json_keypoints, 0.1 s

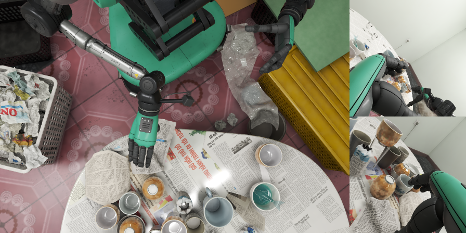R 428 -333 536, 22 -25 -94, 64 -69 33, 96, tips 15 -12 123, 21 106 124, 4 106 125, -12 107 122, -28 104 102. L 393 63 682, -27 -96 10, -96 27 -1, 96, tips 15 12 123, 21 -106 124, 4 -106 125, -13 -107 122, -28 -104 102. Camera 495 -291 1375, -12 9 -99, 58 81 0
{"right": {"points": [401.7, -303.2, 649.1, 391.0, -293.0, 516.6, 465.7, -373.0, 555.2], "thumb": [15.0, -12.1, 123.1], "index": [21.1, 105.7, 124.2], "middle": [4.0, 106.4, 125.3], "ring": [-12.5, 106.7, 121.6], "little": [-28.1, 104.4, 102.2]}, "left": {"points": [424.9, 177.7, 670.1, 337.1, 78.0, 680.9, 448.9, 47.1, 682.4], "thumb": [15.1, 12.0, 123.1], "index": [21.1, -105.6, 124.2], "middle": [4.0, -106.2, 125.3], "ring": [-12.6, -106.9, 121.5], "little": [-28.1, -104.4, 102.2]}}

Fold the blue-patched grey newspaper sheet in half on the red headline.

{"right": {"points": [402.2, -303.6, 631.6, 392.2, -293.6, 499.0, 466.5, -373.6, 538.1], "thumb": [14.9, -12.0, 123.1], "index": [21.1, 105.6, 124.2], "middle": [3.9, 106.3, 125.3], "ring": [-12.6, 106.7, 121.6]}, "left": {"points": [425.1, 177.6, 652.5, 337.2, 78.0, 663.5, 449.0, 47.1, 665.1]}}
